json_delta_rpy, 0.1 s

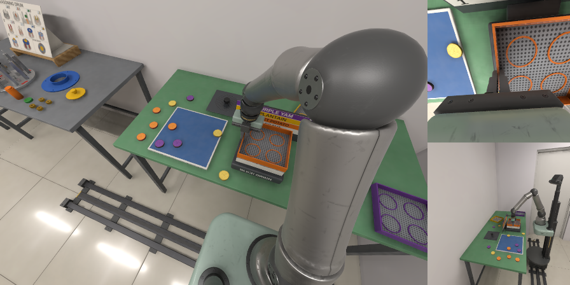R 440 205 118, -1 -1 -100, 0 -100 1, 3. Base. Camera -1 175 687, 53 20 -83, 36 -93 0

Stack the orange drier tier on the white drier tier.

{"arm": {"position": {"x": -0.6, "y": 0.3, "z": -1.6}, "grip": 0.00}}
